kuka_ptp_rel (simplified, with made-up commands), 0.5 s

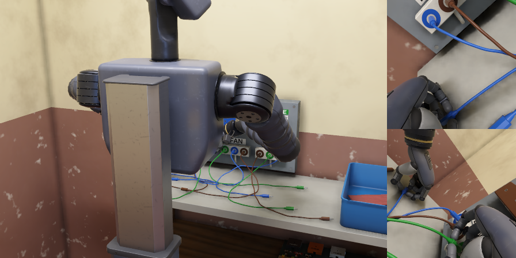R joints 49 12 -54 66 83 -45 -63, 618 74 86, 27 31 -91, 9 93 34, 0, tips 19 39 106, 19 61 108, 6 45 62, -10 43 56, -22 42 51. L joints 79 44 -124 104 19 -54 100, 524 229 -4, 3 9 -100, -100 -1 -3, 3, tips 17 -34 106, 18 -60 107, 6 -43 74, -10 -41 66, -22 -40 59. Torso joints 761. Base. Camera -971 -456 673, 90 34 -28, 35 -94 -2

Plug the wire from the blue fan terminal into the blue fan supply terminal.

R: PTP_REL {A1 -0.81, A2 0.75, A3 -0.54, A4 2.65, A5 -0.71, A6 0.11, A7 -0.33}
R: GRIP(4.4)
R: SET_thumb({thumb_x -0.7, thumb_y -6.2, thumb_z 0.6})
R: SET_index({index_x -1.1, index_y 0.9, index_z 0.2})
R: SET_middle({middle_x 0.0, middle_y -0.2, middle_z 4.5})
R: SET_ring({ring_x 0.4, ring_y -0.5, ring_z 2.2})
R: SET_little({little_x -0.7, little_y -0.2, little_z 3.2})
L: PTP_REL {A1 0.00, A2 -0.03, A3 0.00, A4 -0.07, A5 0.05, A6 0.05, A7 -0.03}
L: GRIP(0.0)
L: SET_thumb({thumb_x 2.8, thumb_y -17.2, thumb_z -12.1})
L: SET_index({index_x 4.7, index_y 17.0, index_z -12.1})
L: SET_middle({middle_x 0.1, middle_y 0.1, middle_z -3.2})
L: SET_ring({ring_x 0.0, ring_y -0.1, ring_z -2.5})
L: SET_little({little_x 0.7, little_y 0.0, little_z -2.1})
SET_base({forward 0.3, left 0.0, turn_left -0.04})
